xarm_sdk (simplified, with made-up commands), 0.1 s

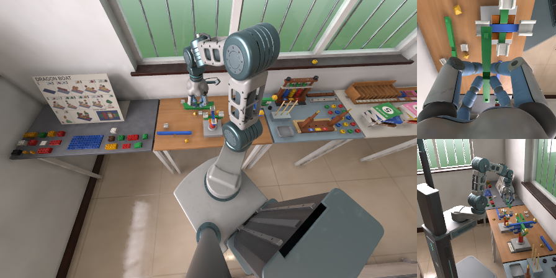R 461 -153 957, 2 0 -100, -20 98 0, 21, tips 0 -20 155, 20 0 156, 0 20 156, -20 0 156. Base. Head -36 61. Camera -8 124 1529, 39 -29 -88, -59 -80 0
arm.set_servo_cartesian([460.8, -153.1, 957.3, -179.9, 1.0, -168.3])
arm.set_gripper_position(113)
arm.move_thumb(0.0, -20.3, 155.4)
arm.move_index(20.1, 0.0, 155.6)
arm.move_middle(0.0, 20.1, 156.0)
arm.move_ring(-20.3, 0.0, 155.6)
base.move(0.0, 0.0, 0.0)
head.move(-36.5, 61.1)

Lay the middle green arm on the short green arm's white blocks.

arm.set_servo_cartesian([417.6, -179.9, 965.5, -180.2, 0.4, -167.8])
arm.set_gripper_position(34)
arm.move_thumb(0.0, -3.0, 145.7)
arm.move_index(-7.8, 0.0, 138.6)
arm.move_middle(0.0, -8.3, 138.1)
arm.move_ring(7.0, 0.0, 139.5)
